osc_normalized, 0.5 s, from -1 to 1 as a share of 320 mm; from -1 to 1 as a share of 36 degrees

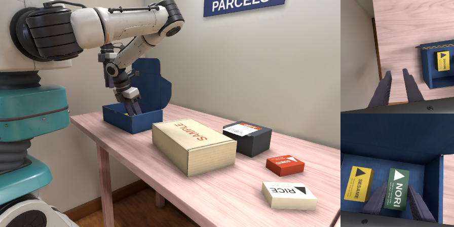R 460 -74 822, 35 -7 -93, -21 -98 0, 51. L 536 189 952, 0 0 -100, -21 -98 0, 30. Base. Camera -207 -701 1110, 80 54 -27, 56 -83 1

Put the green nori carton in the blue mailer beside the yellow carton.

[0.000, 0.000, 0.000, 0.000, 0.000, 0.000, 0.00, 0.000, 0.000, 0.000, 0.000, 0.000, 0.000, 0.53, 0.000, 0.000, 0.000]
